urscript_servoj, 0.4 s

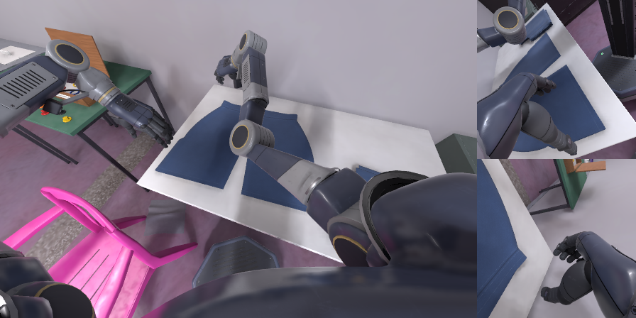R joints -15 75 41 44 -14 -70 -83, 768 -156 934, 44 -28 -85, 53 85 0, 60, tips 15 9 125, 21 85 126, 4 85 125, -12 85 122, -28 87 109. L joints 37 100 -95 62 138 -94 -95, 501 170 944, 0 0 -100, 53 85 0, 96, tips 15 12 123, 21 -106 124, 4 -106 125, -13 -107 122, -28 -104 102. Torso joints 481. Base. Head -15 56. Camera 106 -17 1330, 54 -15 -83, -26 -97 0
servoj([-0.2628, 1.3164, 0.7234, 0.7630, -0.2524, -1.2248, -1.4526]) # right
rq_move(95) # right
set_thumb([0.015, 0.009, 0.125]) # right
set_index([0.021, 0.085, 0.126]) # right
set_middle([0.004, 0.085, 0.125]) # right
set_ring([-0.012, 0.085, 0.122]) # right
set_little([-0.028, 0.087, 0.109]) # right
servoj([0.6399, 1.7474, -1.6556, 1.0869, 2.4060, -1.6460, -1.6595]) # left
rq_move(0) # left
set_thumb([0.015, 0.012, 0.123]) # left
set_index([0.021, -0.106, 0.124]) # left
set_middle([0.004, -0.106, 0.125]) # left
set_ring([-0.013, -0.107, 0.122]) # left
set_little([-0.028, -0.104, 0.102]) # left
set_torso([0.481])
set_base([0.000, 0.000, 0.0000])
set_head([-0.2615, 0.9761])

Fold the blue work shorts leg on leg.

servoj([-0.2627, 1.3155, 0.7242, 0.7649, -0.2509, -1.2248, -1.4542]) # right
rq_move(94) # right
set_index([0.021, 0.084, 0.126]) # right
set_base([0.011, 0.000, 0.0242])
